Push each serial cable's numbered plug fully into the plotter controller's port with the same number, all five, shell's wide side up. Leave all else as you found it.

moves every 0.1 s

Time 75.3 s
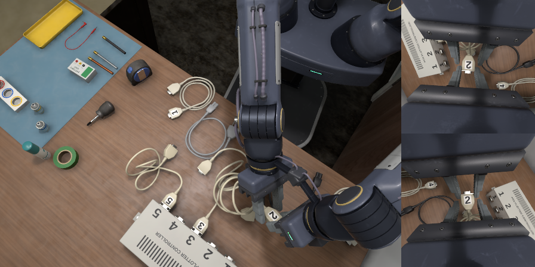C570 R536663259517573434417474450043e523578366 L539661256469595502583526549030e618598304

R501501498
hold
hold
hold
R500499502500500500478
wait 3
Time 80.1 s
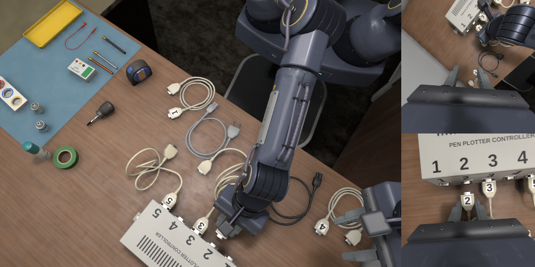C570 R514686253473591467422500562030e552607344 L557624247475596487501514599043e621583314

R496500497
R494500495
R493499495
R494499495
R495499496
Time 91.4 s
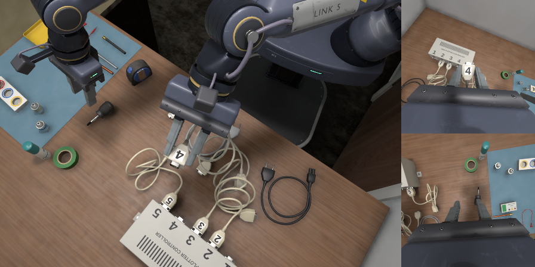C570 R434644324483597481425500566039e509574379 L489619281463573443410487542030e585579342

L489557502501501499500
L498560496502503497500
L502560493502506495500
L508560488503508493500e497521477
L513561486504509492500
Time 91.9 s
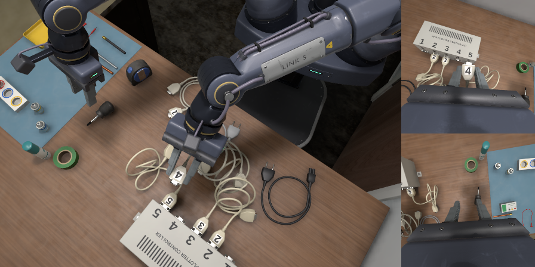C570 R434644324483597481425500566039e509574379 L488653278465578449413493549030e580587337

L515558483505510492500
L515555484505510492500
L513549484504509493500
L509540486503506494500
R501499501 L504531489502504496500
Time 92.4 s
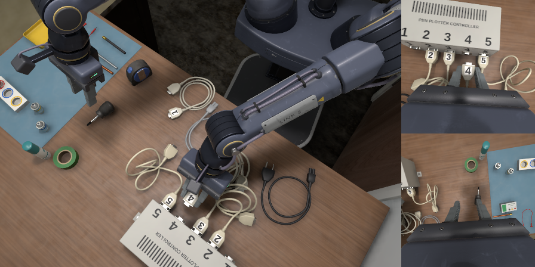C570 R434644324483597481425500566039e509574379 L493678270469586460421500561030e579600325

L501523492
L499513495500501500500
L499507497
L500502499
hold
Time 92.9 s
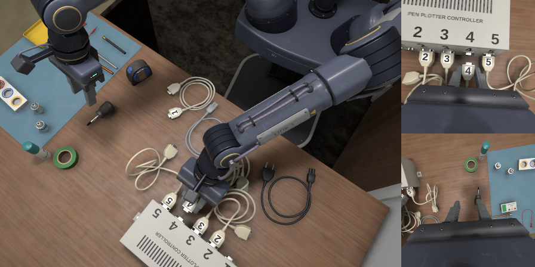C570 R434644324483597481425500566039e509574379 L492684267469586460421500562030e577607323

hold
L501499500
hold
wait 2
L500500499
L499500496
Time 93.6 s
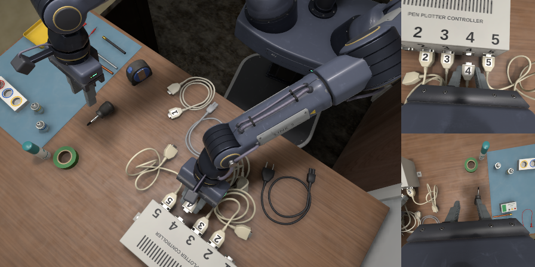C570 R434644324483597481425500566039e509574379 L492684267469586460421500562030e577607323

L497500493
L496500492
L497500494
L498499495
L499498497
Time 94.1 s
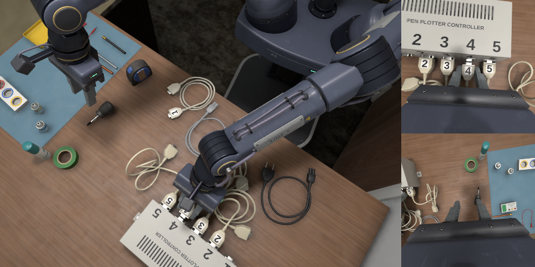C570 R434644324483597481425500566039e509574379 L490685264469586460421500562030e575613322

L499500498
L498500497
L498500496499500501500
L497500495
L496500494498501502500
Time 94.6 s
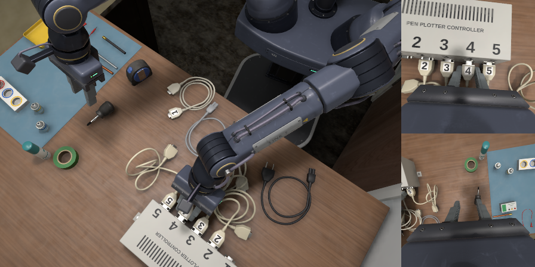C570 R434644324483597481425500566039e509574379 L489685263469586460421500562030e574615322

L496500493
L496500493
hold
L498499496
L501499500499500501500
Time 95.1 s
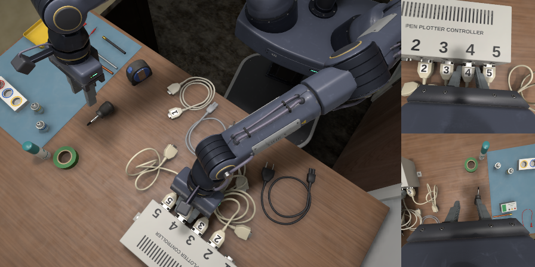C570 R434644324483597481425500566039e508574379 L488685262469586460422500562031e574617322

L503499503500500500500
hold
hold
hold
L502499502
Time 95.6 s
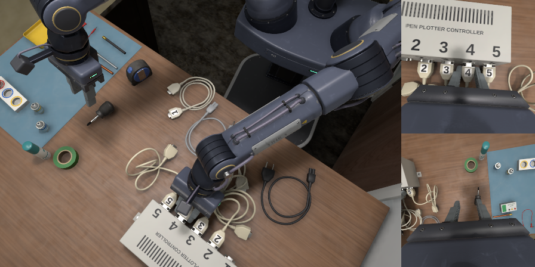C570 R434644324483597481425500566039e509574379 L488685262468586460422500562030e574615322

L501499501
L500499499
L499499498
L498499496
L496499494
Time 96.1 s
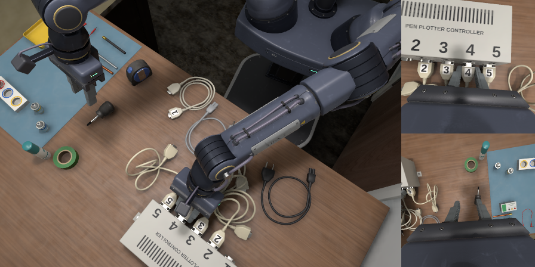C570 R434644325483597481425500566039e509574379 L488685262469587461422500562030e573617322

L496499493
L496499493
hold
hold
L500498500
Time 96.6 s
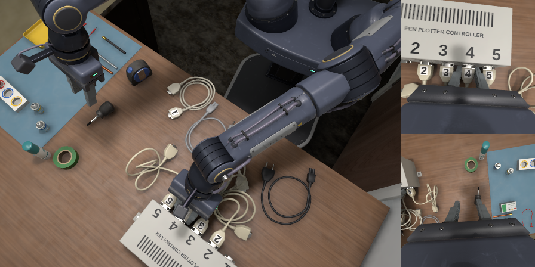C570 R434644324483597481425500566039e509574379 L488685261470587461422500562030e572621323

L503499503
L504499504
hold
hold
L503498504
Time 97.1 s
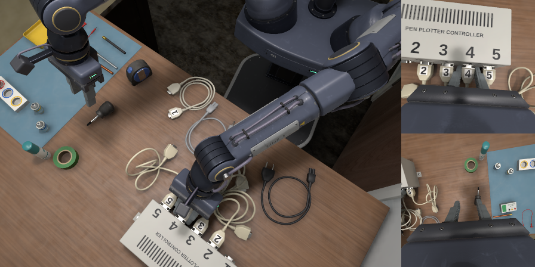C570 R434644324483597481425500566039e509574379 L488685261468586460422500562030e574617322

L502498501500500500500
hold
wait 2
L502499501
hold
hold
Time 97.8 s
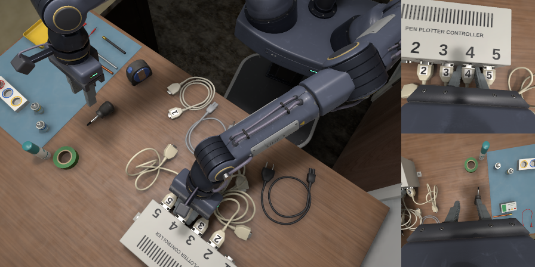C570 R434644324483597481425500566039e509574379 L488685261468586460422500562030e573617322

hold
hold
hold
hold
hold
hold
L502499501500500500510
L502499501500500500509
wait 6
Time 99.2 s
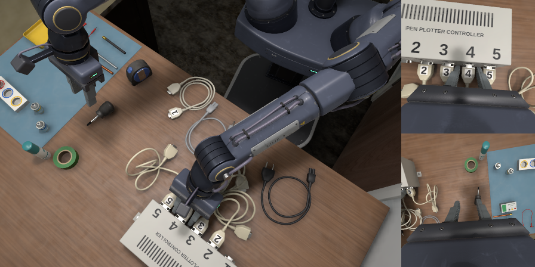C570 R434644324483597481425500566039e509574379 L488685261468586460422500562039e574617322

R499499503 L502494503
R496499506 L504488505501500500500
R492499512 L504479506
R488499516 L504474507501501500504
R483499521 L502469515501502499500
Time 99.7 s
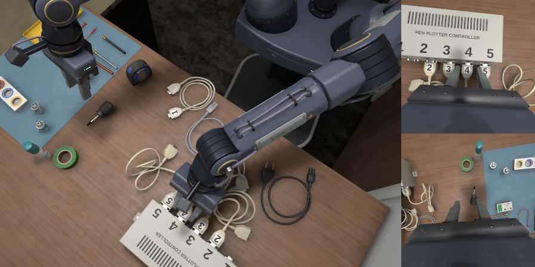C570 R429644329483597481425500566039e507574381 L489677263468586461422500563039e575611323

R480498524 L501467524501504499500
R479498525 L498469539501507498500
R479498525 L496472550501510498500
R481499522 L493478559501512497500
R484499519 L493485562502513498500
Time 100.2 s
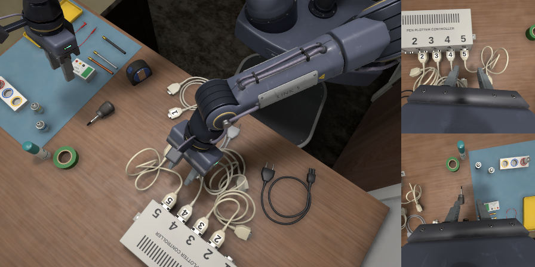C570 R419644341483597481425500566039e500575385 L486663287466588468433501574043e579595329

R489499513 L493493564502513498500
R494499509 L494499563502513498500
L493507562502513498500
R500499502 L493515560502513498500e494497511
L494525557501512499500e491502509
